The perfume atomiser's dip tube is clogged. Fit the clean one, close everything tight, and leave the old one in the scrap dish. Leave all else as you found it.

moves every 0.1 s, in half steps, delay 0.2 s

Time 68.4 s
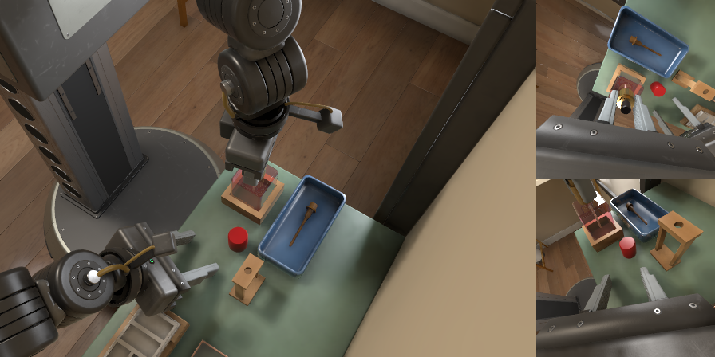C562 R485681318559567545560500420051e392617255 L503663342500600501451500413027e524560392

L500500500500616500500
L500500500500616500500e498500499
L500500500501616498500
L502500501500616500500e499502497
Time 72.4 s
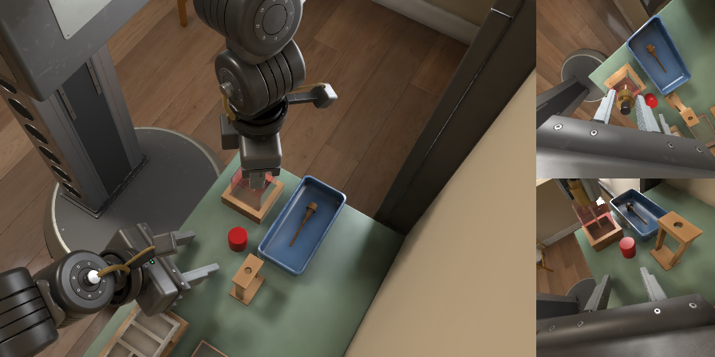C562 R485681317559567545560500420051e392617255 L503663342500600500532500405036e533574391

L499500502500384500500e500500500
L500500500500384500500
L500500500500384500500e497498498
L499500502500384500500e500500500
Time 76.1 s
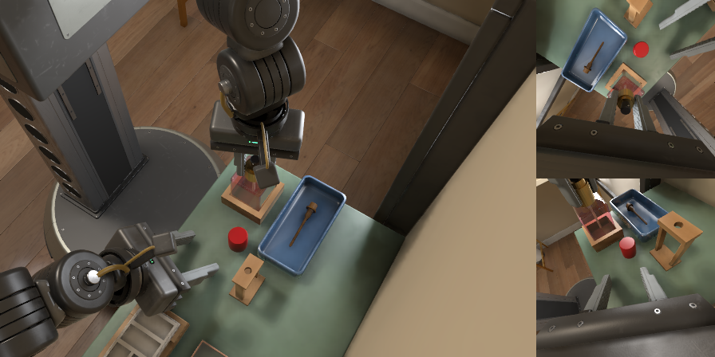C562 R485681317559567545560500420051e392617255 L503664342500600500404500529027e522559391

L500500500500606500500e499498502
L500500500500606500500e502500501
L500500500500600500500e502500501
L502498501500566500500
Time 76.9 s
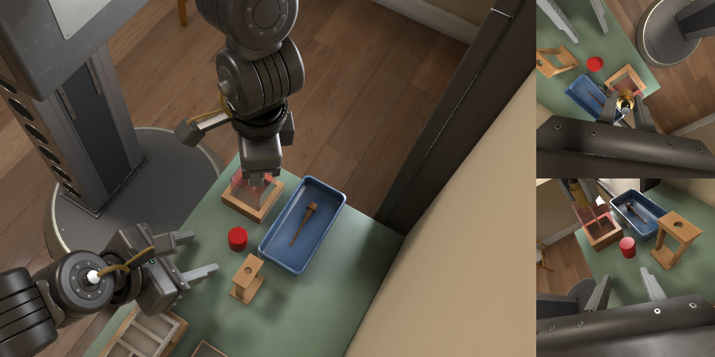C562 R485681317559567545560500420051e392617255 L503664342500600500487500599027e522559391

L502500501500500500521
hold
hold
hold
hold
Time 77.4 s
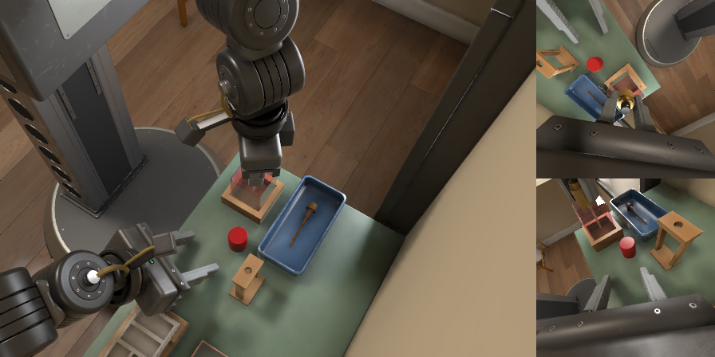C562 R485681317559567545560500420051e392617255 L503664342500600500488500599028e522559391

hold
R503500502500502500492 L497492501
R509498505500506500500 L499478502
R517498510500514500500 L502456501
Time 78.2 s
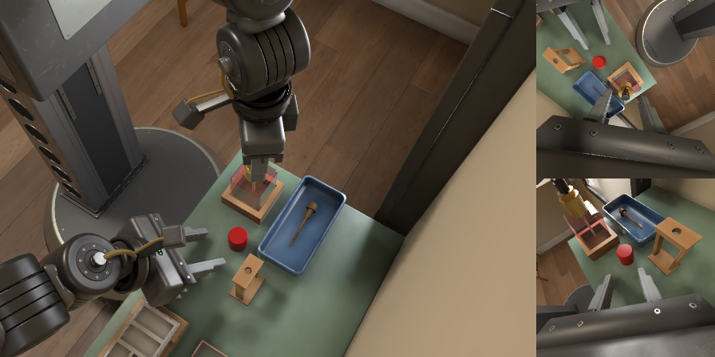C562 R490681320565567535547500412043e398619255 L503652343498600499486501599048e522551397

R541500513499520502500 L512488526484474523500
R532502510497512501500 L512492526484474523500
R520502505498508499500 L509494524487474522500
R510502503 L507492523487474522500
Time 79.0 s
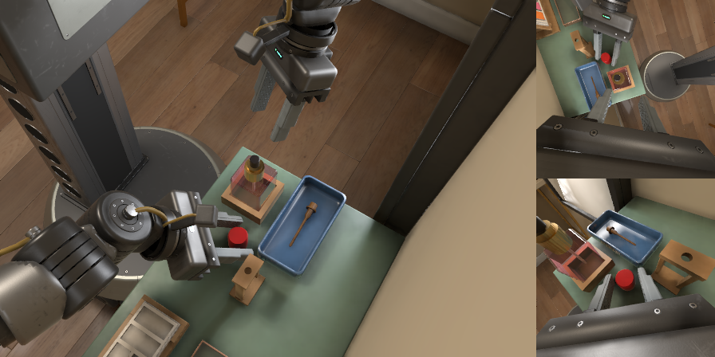C562 R500681323570567523532500405043e413623256 L507646352474592472449511585048e550558425

L512490523485474521500
L512492523486474524500
L513490524484474523500
L515492525485474521500
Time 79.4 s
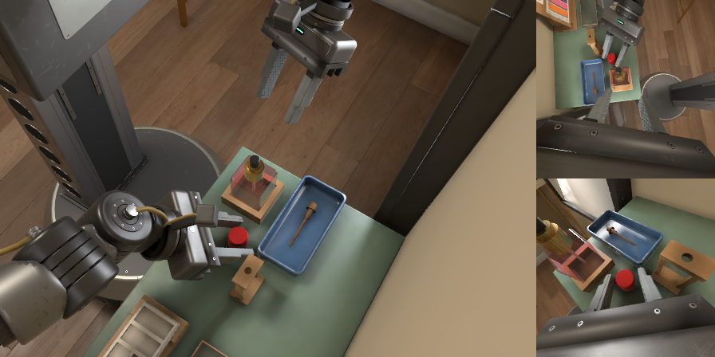C562 R500681323570567523532500405043e413623256 L510644357466584457432510573048e559566441

L516490524485474521500e520534575
L514490523485474521500
L514490523485474521500
L511492521489478519500
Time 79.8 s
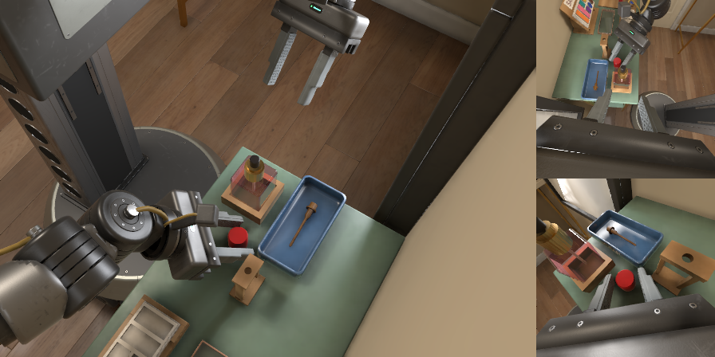C562 R500681323570567523532500405043e413623256 L513642362464573442418506557048e564573457

L510494515492484514500
L505496508495490509500
hold
hold
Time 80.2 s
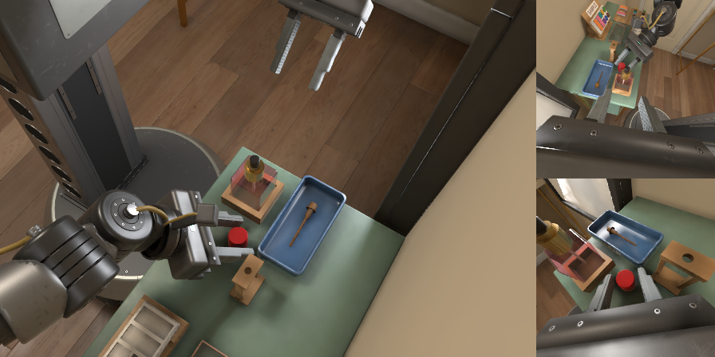C562 R500681324570567523532500405043e413623256 L515641366465565432411500546048e565580467

hold
hold
R500498500500500500475
hold
L500500500
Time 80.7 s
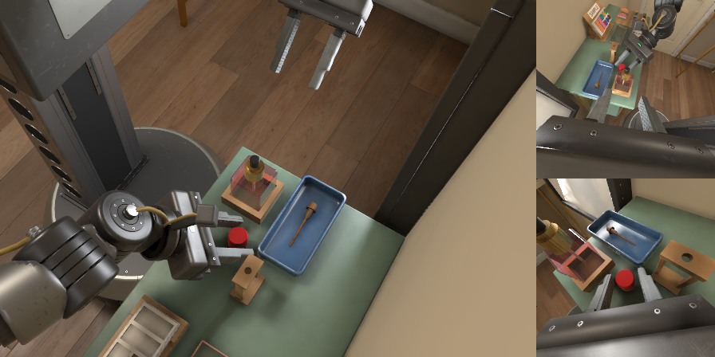C562 R500681323570567523532500405043e413623256 L515641366465565432411500546048e565580467

hold
R500498500
R499486502500498500500
R499470502500494500500
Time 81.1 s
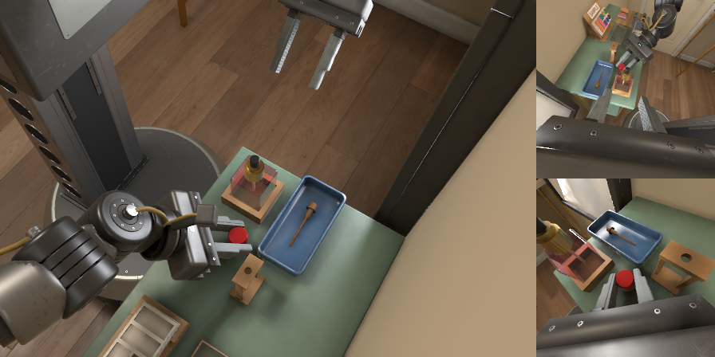C562 R500681323570567523532500405028e413623256 L515641365465565432411500546048e565580467

R501444503500488500500
R500420504500482500500
R498404503500476500500e495416492
R498398508502470501500
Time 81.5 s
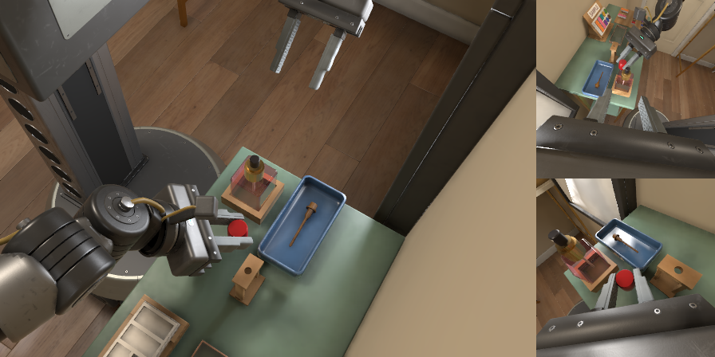C562 R500670324569567529539499408028e413615254 L515641365465565432411500546048e565580467

R500404519501466503500
R506418534499464502500
R514444555500462500500
R521470571500462500500
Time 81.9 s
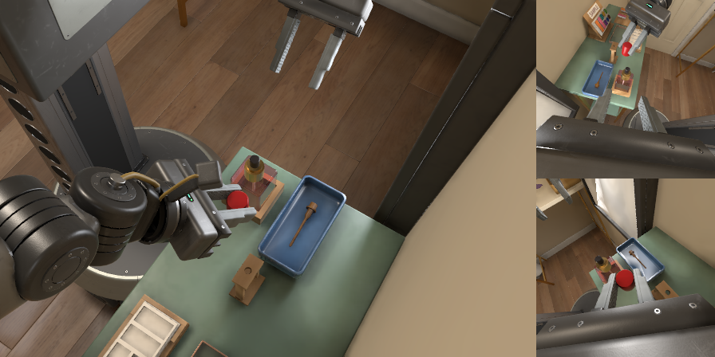C562 R499651328560567543559500419028e414600254 L515641365465565432411500546048e565580468

R521494573500464500500
R519508565500470500500
R512516542501482498500e545506511
R504516516
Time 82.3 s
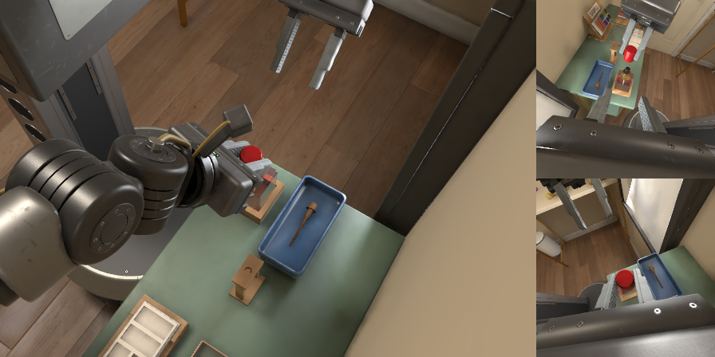C562 R504648342547568557577500436028e429598257 L515641366465565432411500546048e565580468

R499510502
hold
hold
hold
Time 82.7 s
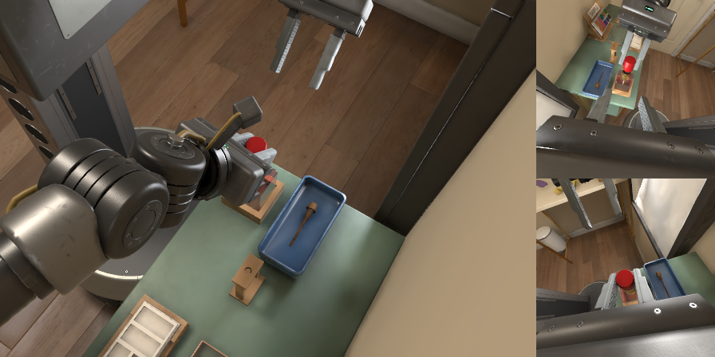C562 R504651344546567558579499439028e431599257 L515641365465565432411500546048e565580467

R501504498
R499512497
R499520497
R498526499 L500500500
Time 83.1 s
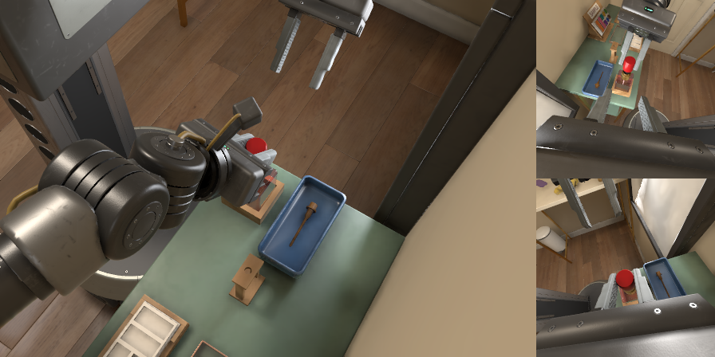C562 R504651344546567558579499439028e431599257 L515641366465565432411500546048e565580467

R500522500
R500516500501500503500
R500514500
R500514500
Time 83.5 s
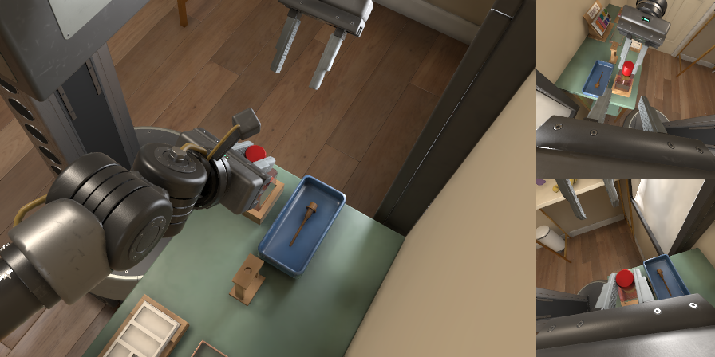C562 R504656343545567559579500439028e431603257 L515641366465565432411500546048e565580468

R498514499
R498516499
hold
hold
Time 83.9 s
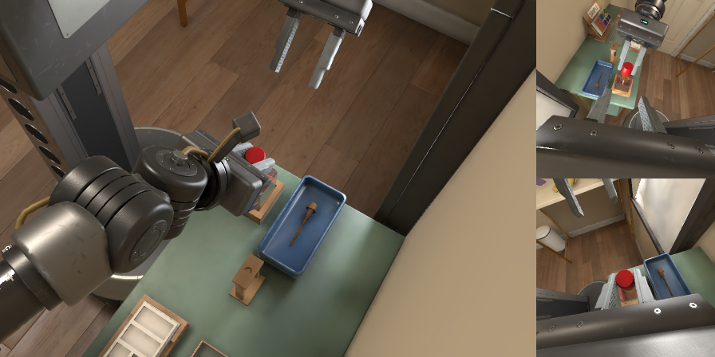C562 R504656344546567559579500439028e431604257 L515641366465565432411500546048e565580468

R499510497
R499506497
R501502498
R499498497
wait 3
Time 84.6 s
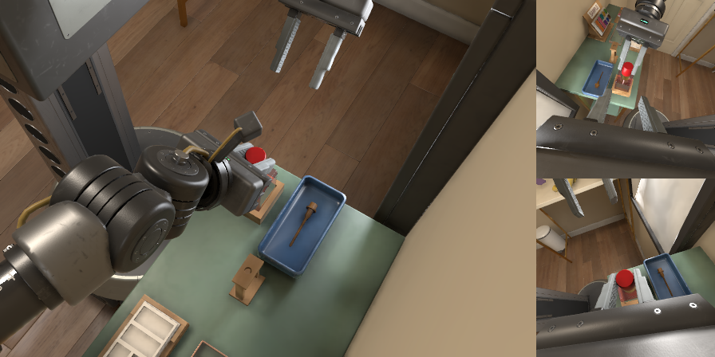C562 R504656343545567559579501439028e431604257 L515641366465565432411500546048e565580468

R500498500498500499528
hold
hold
hold
hold
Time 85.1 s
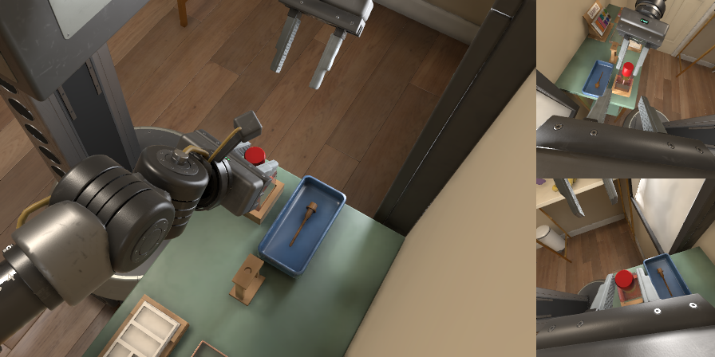C562 R504656343545567559579500439045e431604257 L515641366465565432411500546048e565580468

hold
R496496495
R490486489
R481466477
R472444465
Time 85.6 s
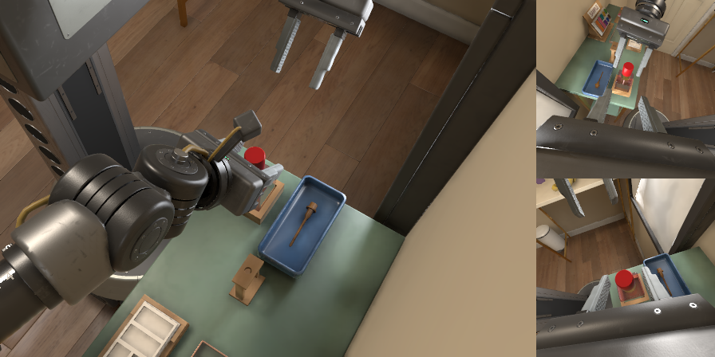C562 R504655343545567558579500439056e429603256 L515641366465565432411500546048e565580468

R466430456
R466424459
R472432465e442462496
R484450476e462466501
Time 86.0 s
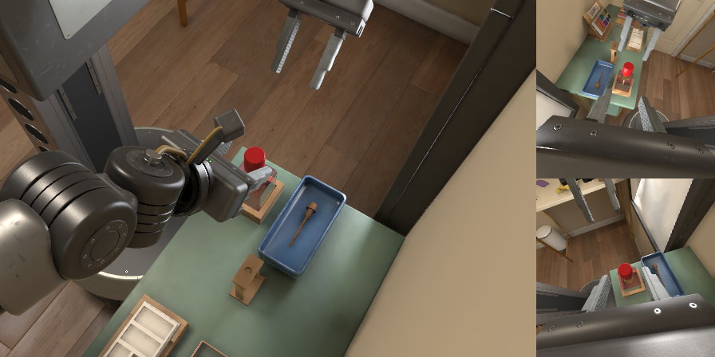C562 R498644335546567558579500439056e416595255 L515641366465565432411500546048e565580468

R491472488e480480502
Re493494500
hold
R500500500
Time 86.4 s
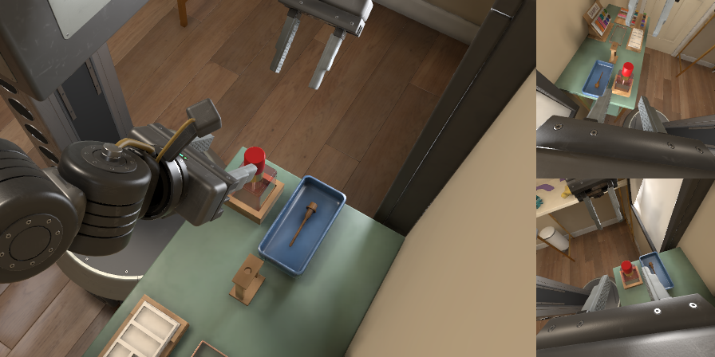C562 R494635331546567558579500439056e411591255 L515641366465565432411500546048e565580468

hold
hold
hold
hold
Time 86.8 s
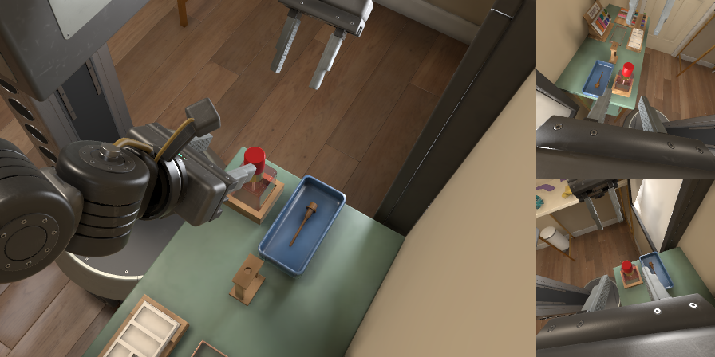C562 R494634331545567558579500439056e411591255 L515641366465565432411500546048e565580468

hold
hold
hold
hold
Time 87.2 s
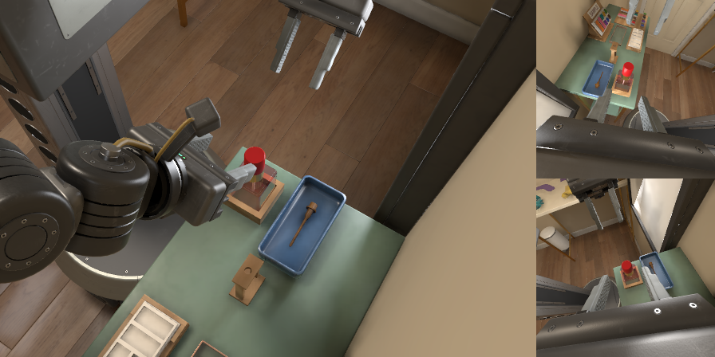C562 R494634331545567558579500439056e411591255 L515641366465565432411500546048e565580468

done
